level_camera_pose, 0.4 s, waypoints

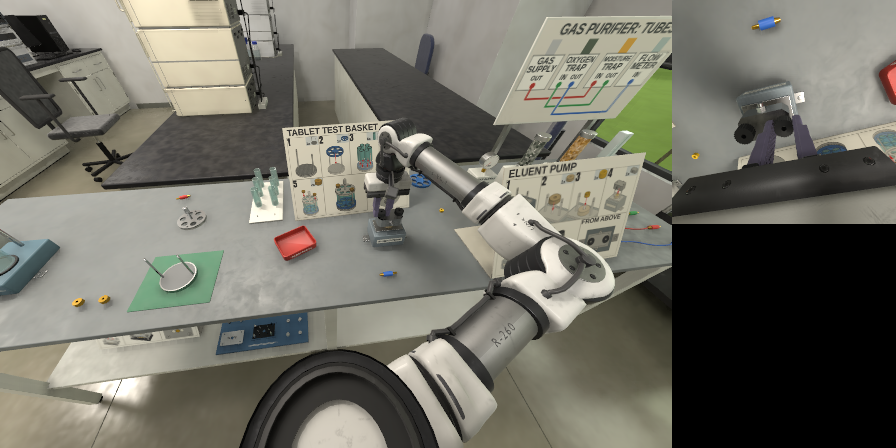R 132 442 479, 0 100 0, -99 0 -12, 24. Base. Camera 558, 0 72 70, 100 0 0
R533610370500600500401500488024 B500500500

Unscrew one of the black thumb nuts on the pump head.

R533610370500600500401500488039
